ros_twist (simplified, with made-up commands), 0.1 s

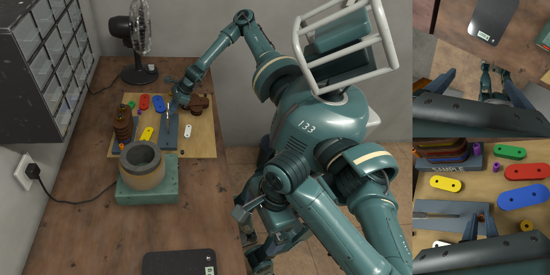R 398 -438 957, 51 -1 -86, 0 -100 1, 16. L 328 249 1179, 0 -1 -100, 0 -100 1, 110. Base. Camera 562 463 1747, -25 -64 -72, -95 30 6

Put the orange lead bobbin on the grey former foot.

right_twist: {linear: {x: 0.000, y: 0.000, z: 0.000}, angular: {x: 0.00, y: 0.00, z: 0.00}}
right_gripper: {position: 0.030}
left_twist: {linear: {x: 0.000, y: 0.000, z: 0.000}, angular: {x: 0.00, y: 0.00, z: 0.00}}
left_gripper: {position: 0.110}
cmd_vel: {linear: {x: 0.000, y: 0.000}, angular: {z: 0.00}}
